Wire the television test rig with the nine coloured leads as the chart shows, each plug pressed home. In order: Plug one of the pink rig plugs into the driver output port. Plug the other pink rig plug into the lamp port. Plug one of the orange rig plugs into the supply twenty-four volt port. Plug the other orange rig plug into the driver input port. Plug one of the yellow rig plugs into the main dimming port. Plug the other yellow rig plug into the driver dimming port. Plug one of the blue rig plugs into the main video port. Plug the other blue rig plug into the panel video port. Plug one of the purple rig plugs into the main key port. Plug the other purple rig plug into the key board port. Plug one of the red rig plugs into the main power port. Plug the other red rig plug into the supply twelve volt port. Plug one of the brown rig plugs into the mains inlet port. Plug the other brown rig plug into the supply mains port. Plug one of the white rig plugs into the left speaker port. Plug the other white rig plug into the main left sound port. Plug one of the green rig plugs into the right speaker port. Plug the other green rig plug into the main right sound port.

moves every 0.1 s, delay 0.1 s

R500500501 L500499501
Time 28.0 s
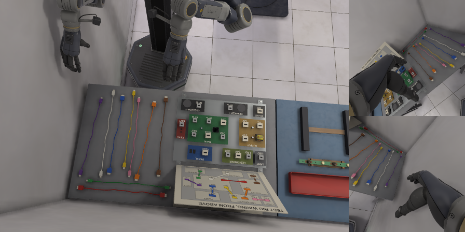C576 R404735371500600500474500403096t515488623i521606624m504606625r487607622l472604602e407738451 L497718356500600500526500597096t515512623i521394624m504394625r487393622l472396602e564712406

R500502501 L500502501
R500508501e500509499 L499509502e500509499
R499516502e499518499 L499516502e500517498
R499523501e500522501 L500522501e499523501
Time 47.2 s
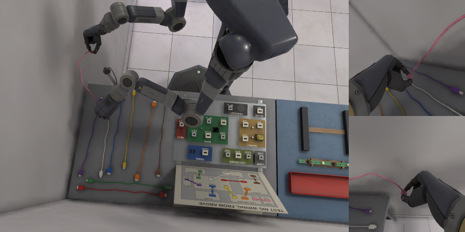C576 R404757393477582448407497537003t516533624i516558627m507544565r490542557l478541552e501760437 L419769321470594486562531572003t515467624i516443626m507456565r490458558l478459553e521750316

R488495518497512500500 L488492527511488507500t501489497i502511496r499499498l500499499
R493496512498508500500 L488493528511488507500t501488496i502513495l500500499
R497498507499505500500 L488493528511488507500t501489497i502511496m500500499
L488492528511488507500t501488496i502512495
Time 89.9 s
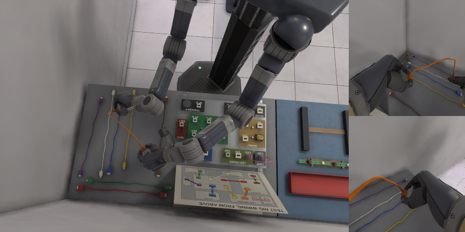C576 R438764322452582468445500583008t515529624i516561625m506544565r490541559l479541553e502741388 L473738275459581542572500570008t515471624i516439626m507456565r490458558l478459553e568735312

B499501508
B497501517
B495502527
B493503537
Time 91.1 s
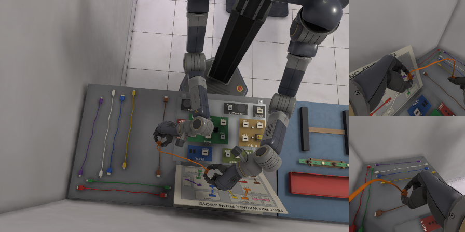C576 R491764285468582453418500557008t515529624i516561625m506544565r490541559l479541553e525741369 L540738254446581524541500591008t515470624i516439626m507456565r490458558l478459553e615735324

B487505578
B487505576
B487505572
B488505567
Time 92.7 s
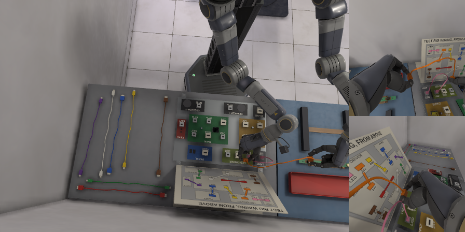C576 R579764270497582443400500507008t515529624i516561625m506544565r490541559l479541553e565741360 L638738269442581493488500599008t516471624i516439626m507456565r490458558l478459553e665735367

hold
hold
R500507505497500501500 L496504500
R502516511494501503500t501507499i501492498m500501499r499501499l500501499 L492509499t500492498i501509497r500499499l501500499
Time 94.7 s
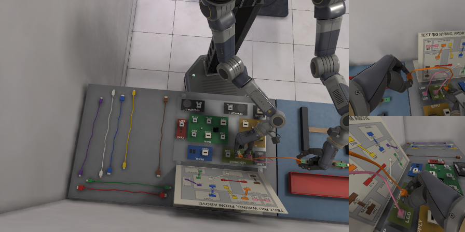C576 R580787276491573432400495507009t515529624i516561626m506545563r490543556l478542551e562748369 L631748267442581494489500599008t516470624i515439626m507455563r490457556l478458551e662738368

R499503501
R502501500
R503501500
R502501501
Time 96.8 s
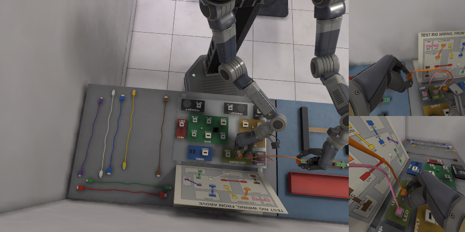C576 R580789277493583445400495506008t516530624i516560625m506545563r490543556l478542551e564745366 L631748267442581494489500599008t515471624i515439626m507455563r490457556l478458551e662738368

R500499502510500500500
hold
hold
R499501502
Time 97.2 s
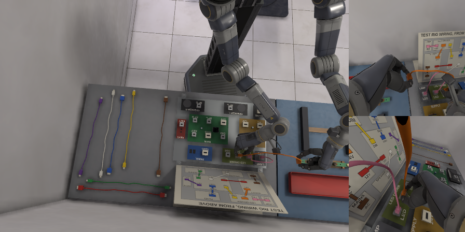C576 R580789277492589455400494505008t516530624i516560625m506545563r490543556l478542551e566742363 L631748267442581494489500599008t515471624i515439626m507455563r490457556l478458551e662738368

R499502502t501527490i505474488
R499502502t501529488i505472486
R499503502500500499500t501530488i506471486
R499504502
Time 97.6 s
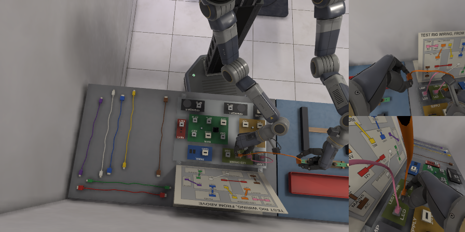C576 R580790277492589454400494505007t516530624i517560625m506545563r490543556l478542551e566742363 L631748267442581494489500599008t515471624i515439626m507455563r490457556l478458551e662738368

R499504502
R499504502
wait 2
R499505502501499500500
R499506502501498500500
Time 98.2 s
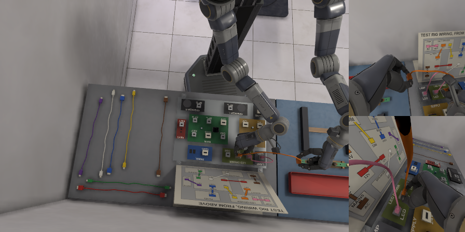C576 R580790278493588454400495506007t516530624i516560625m506545563r490543556l478542551e566742363 L631748267442581494489500599008t515471624i515439626m507455563r490457556l478458551e662738368

R499507502
R499508502501499500500
R499508501
R499509501
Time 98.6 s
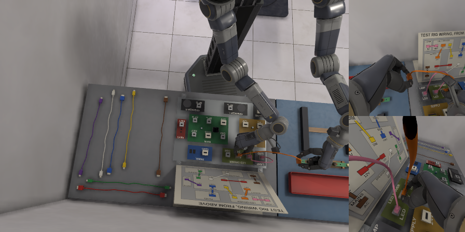C576 R580790278493589454400494504007t516531624i516560625m506545563r490543556l478542551e566743363 L631748267442581494489500599008t515471624i515439626m507455563r490457556l478458551e662738368

R499510501
R499509501
hold
hold
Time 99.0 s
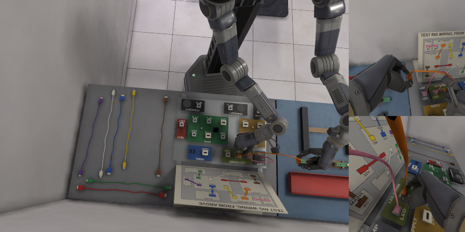C576 R580792278493589454400494503006t516531624i516560625m506545563r490543556l478542551e566743363 L631748267442581494489500599008t515471624i515439626m507455563r490457556l478458551e662738368

hold
R499503501t499520493i504478491
R499500501t499506498i501493498
R499500500t500499500i500501500
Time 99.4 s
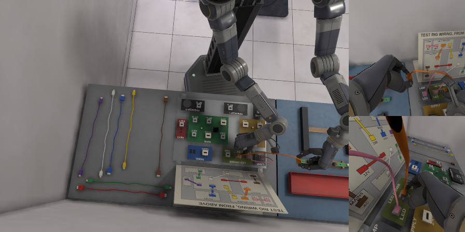C576 R580791278494589455400495503007t516531624i516560625m506545563r490543556l478542551e566743363 L631748267442581494489500599008t515471624i515439626m507455563r490457556l478458551e662738368

Rt500498500i500502500
R499496501t500497500i500503500
R499489501t500496500i500504500m500500501
R500478501499499501500t500491500i500510500m500500502r500498503l500499501
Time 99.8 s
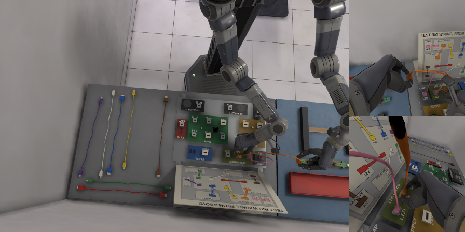C576 R580791278493589455400494503012t516528624i515564625m506545563r490543556l478542551e566743363 L631748267442581494489500599008t515471624i515439626m507455563r490457556l478458551e662738368

R499468501500498501500t499494500m500499507r500498506l501498505
R499458500501495500500i500505500m500500506r500499505l501499504
R499452500502492501500m500500506r500500503l501499503
R499449501502488502500m500499505r500500502l501499504 L495500504499497500500
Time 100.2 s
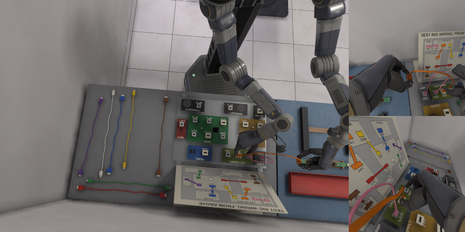C576 R580775277495589456400494497022t516521624i515573625m506544569r490541561l478540555e565744364 L631748267442581494489500599008t515471624i515439626m507455563r490457556l478458551e662738368

R498449501503486502500m500499504r500500502l500499504 L491500508499493500500
R496452501503485502500r500500502l500500503 L484500514499488500500
R495457501503484502500m500500501r500500502 L479501518498485500500
R490470503504484503500r500500502 L476501520498483500500t501489498i502511497
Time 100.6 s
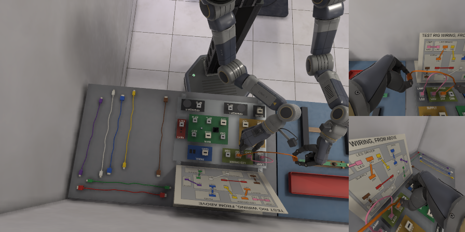C576 R580753278502591459403491475022t515521624i515573625m506543574r490541564l478539559e562743362 L626749271443581484475501597008t515471624i515439626m507455563r490457556l478458551e659743373

R485482505504483503500 L477500520498482500500t501487497i502513496
R482491505504483502500r500499501 L476501520498482500500t501485496i502515495
R481494505503483502500 L476501520498483501500t502483495i503517494
R480495506503483502500 L476501519498483501500t502481494i503519493
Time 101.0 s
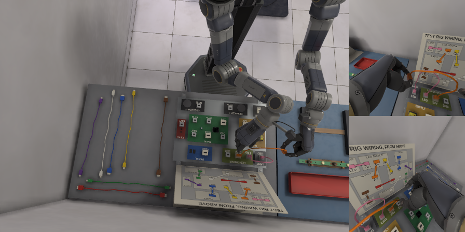C576 R573746279508594467413490451022t515521624i515573625m506543574r490540566l478539559e557746363 L616749279449580467450504587008t515470624i515440626m507455563r490457556l478458551e652751382

R480496507504483503500 L476501519499482500500t503479493i504521492
R481496506504483503500 L476501520499482500500t502480493
R481495505503483502500 L477501519498482501500
R481495506504482502500 L477502519498482501500
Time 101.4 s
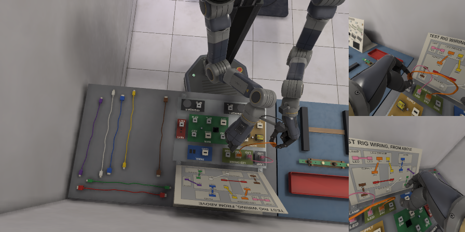C576 R565744282512596475430491429022t515521624i515573625m506543574r490540566l478539559e550749366 L606750286460578452429506570007t515470624i518440626m507455563r490457556l478458551e644753386

R482495506504482503500 L476502519498482500500
R482495506504483503500 L476501519498482500500
R482496506504483502500 L477502519498482501500t504480494
R481495506504483502500 L480508516498482501500t504486496i500515494
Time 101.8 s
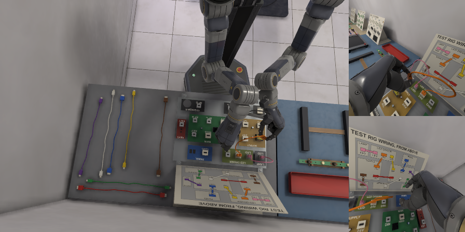C576 R557742284514598485452493413022t515521624i515573625m506543574r490540566l478539559e545751367 L596750294474576440412507547007t514469624i518440626m507455563r490457556l478458551e636753384

R481495506504483502500 L483517513499483500500t504484495i500517493
R483495505503483502500 L490530509499483500500t504486496i501515495e486495495
R484496505503484502500 L496542505498484501500t502491498i502509498
R488497504503488502500 L499547502498486501500
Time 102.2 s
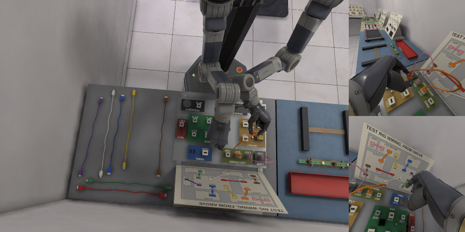C576 R548741286514599494477497403022t515521624i515573625m506543574r490540566l478539559e540750365 L590761298491574433403508522008t517470624i516439626m507455563r490457556l478458551e628750381

R492497503502492502500 L499547501499489501500t500490497i501511496
R497498503501496501500 L500541501500493501500t500487496i501513495
R500499502 L501534502500497501500t500485496i502515495
L501524502500499500500t501483495i503517494
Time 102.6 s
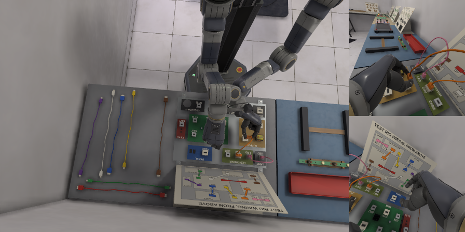C576 R545740287513599498487500401022t515521624i515573625m506543574r490540566l478539559e538749363 L590780298500573432401507508008t517470624i515440626m507455563r490457556l478458551e624749382

L501515501t501481494i503518493
L500506501t501484495i503517494
Lt500490498i502511497
L501500501t500491498i501510497
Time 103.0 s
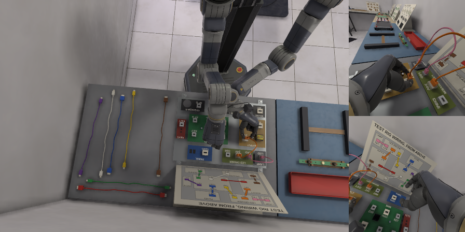C576 R545740287513599498487500401022t515521624i515573625m506543574r490540566l478539559e538749363 L590786298501573432401508507008t516470624i516440626m507455563r490457556l478458551e623749382

Li501510497
L501499501
hold
R502499501 L501499501
L502499501
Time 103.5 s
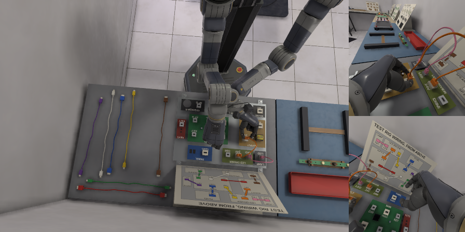C576 R545740287513599498487500401022t515521624i515573625m506543574r490540566l478539559e538749363 L590786298501573432401508507008t516471625i515439626m507455563r490457556l478458551e623749383

R502499502
hold
hold
hold
L502502501500501498500
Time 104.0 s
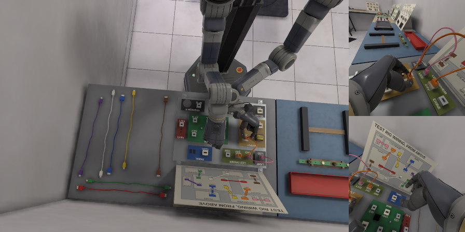C576 R545740288513599498487500401022t515521624i515573625m506543574r490540566l478539559e538749363 L590786298501573432401508507008t516471625i515439626m507455563r490457556l478458551e623749383

L503505501499502497500
L502505502499502498500
L501504502
L500503501
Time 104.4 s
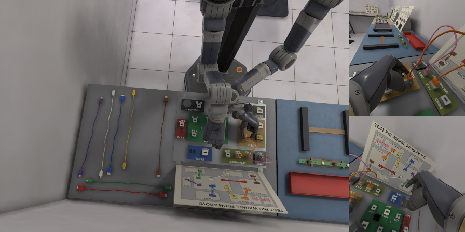C576 R545740288513599498487500401022t515521624i515573625m506543574r490540566l478539559e538749363 L591788298501573431401511509008t516471625i515439626m507455563r490457556l478458551e624750383

L498502501
L497501501
L498501501t499489497i502511497
L502501501t499487496i502513495
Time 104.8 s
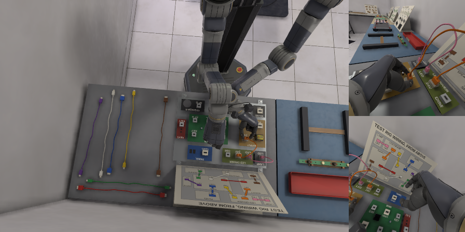C576 R545740288513599498487500401022t515521624i515573625m506543574r490540566l478539559e538749363 L590789298501572431401511509008t516471625i515439626m507455563r490457556l478458551e623749383

L504502501t500485496i502515495
Lt501484495i503517494
Lt501481494i503518493
Lt501479493i504520492
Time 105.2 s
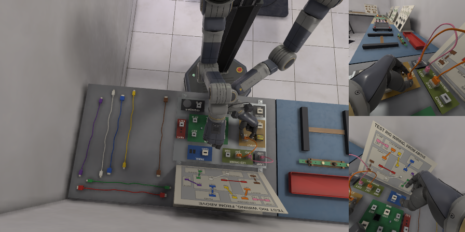C576 R545740288513599498487500401022t515521624i515573625m506543574r490540566l478539559e538749363 L590789298501572431401511509008t516470624i516440626m507455563r490457556l478458551e623750383

hold
Lt501480493
hold
hold
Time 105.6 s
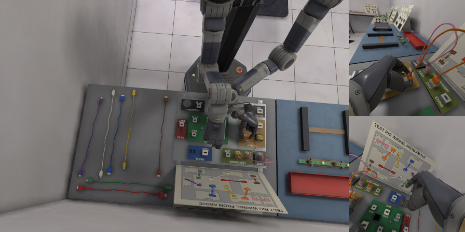C576 R545740288513599498487500401022t515521624i515573625m506543574r490540566l478539559e538749363 L590789298501572431401510510007t516470624i518440626m507455563r490457556l478458551e623750383

L502500501
L502498501
L502498500
L502498500t502483495i500517494
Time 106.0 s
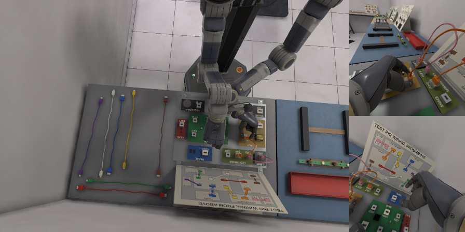C576 R545740288513599498487500401022t515521624i515573625m506543574r490540566l478539559e538749363 L590789298501573431401511509007t515470624i518440626m507455563r490457556l478458551e623750383

Lt503489497i499511496
Lt504491498i499510497
L500501501
Li501510497
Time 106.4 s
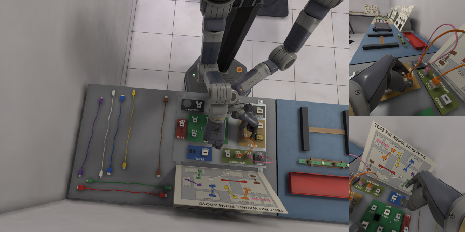C576 R545740288513599498487500401022t515521624i515573625m506543574r490540566l478539559e538749363 L591789298501573431401511509008t516470624i516439626m507455563r490457556l478458551e623750383

L501501501t500490498
hold
Lt500489497i502511496
Lt500487496i502513496
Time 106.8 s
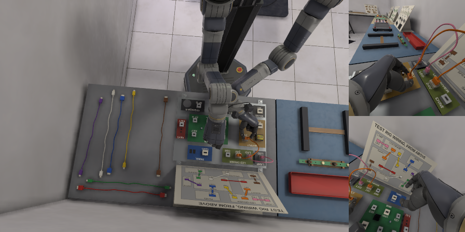C576 R545740288513599498487500401022t515521624i515573625m506543574r490540566l478539559e538749363 L590789298501572431401511509008t517470625i515439626m507455563r490457556l478458551e623750383

Lt500485495i503515495
Lt500483495i503517494
L501501501501500499500t500480493i503522492
L500501501505500499500t501471488i505530486
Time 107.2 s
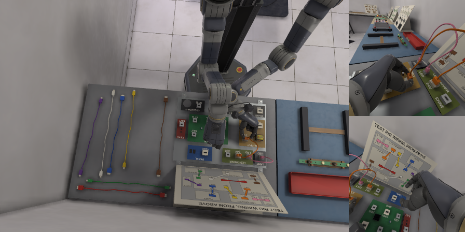C576 R545740288513599498487500401022t515521624i515573625m506543574r490540566l478539559e538749363 L590789298501572431401511509007t517470624i516439626m507455563r490457556l478458551e623750383

L500501500509500498500t502470488i506530486
L500501500512501497500i506531485
L501502500513501497500
L501502500513500498500
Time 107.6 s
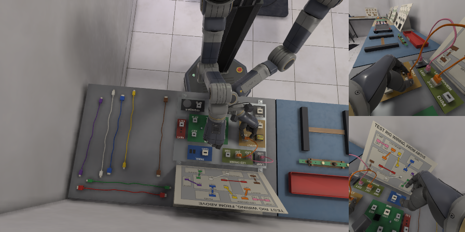C576 R545740288513599498487500401022t515521624i515573625m506543574r490540566l478539559e538749363 L590789298503580440401512511007t517469624i516440626m507455563r490457556l478458551e621748381

L501503501512500498500
L501504501508501499500
hold
Lt500471488
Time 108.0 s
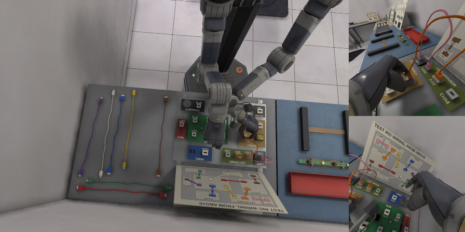C576 R545740288513599498487500401022t515521624i515573625m506543574r490540566l478539559e538749363 L590789298505588452402513514006t518469624i516440626m507455563r490457556l478458551e619745378

hold
hold
L501504503501499500500
L502505503501497501500
